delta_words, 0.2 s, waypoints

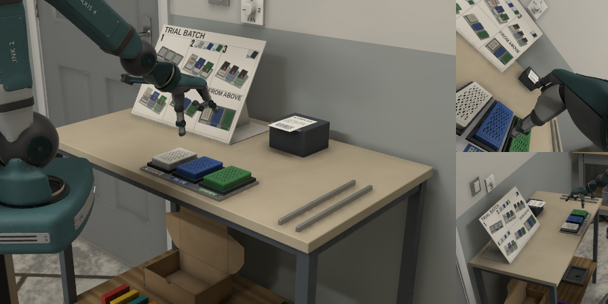R -66 436 1377, 25 96 14, 67 -27 69, 68, tips 15 -10 124, 15 103 125, 6 43 74. Base. Camera 581, 0 35 94, 100 0 0

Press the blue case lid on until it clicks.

R up 8 tipaway 2 tipright 1 open 2t500497499i500503499m500500500
